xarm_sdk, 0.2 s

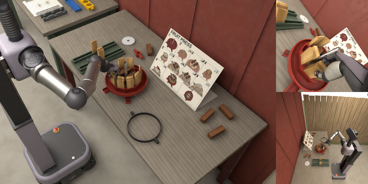R 428 -222 138, 1 -1 -100, 100 3 1, 11, tips 13 27 104, 20 50 105, 6 50 105, -8 36 46. Base. Camera -82 -1151 1245, 38 52 -77, 81 -59 0
arm.set_servo_cartesian([428.0, -221.9, 138.5, 179.2, 0.7, 91.8])
arm.set_gripper_position(114)
arm.move_thumb(12.7, 26.8, 104.4)
arm.move_index(19.8, 50.5, 104.8)
arm.move_middle(5.6, 50.1, 105.1)
arm.move_ring(-8.2, 35.8, 46.4)
base.move(0.0, 0.0, 0.0)

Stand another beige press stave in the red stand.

arm.set_servo_cartesian([427.9, -221.9, 138.1, 179.3, 0.7, 91.8])
arm.set_gripper_position(102)
arm.move_thumb(12.7, 25.8, 104.4)
arm.move_index(19.8, 51.6, 104.9)
arm.move_middle(5.4, 51.1, 105.1)
arm.move_ring(-8.2, 35.8, 46.3)
base.move(0.2, -0.1, 0.0)
